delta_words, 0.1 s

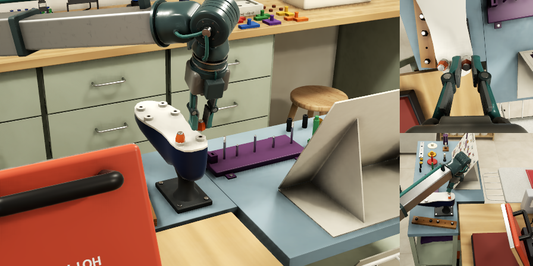R 6 479 1039, -10 95 29, 94 0 34, 16. Base. Camera 667, 0 44 90, 100 -1 0

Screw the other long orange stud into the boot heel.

R down 8 close 16 B500500500
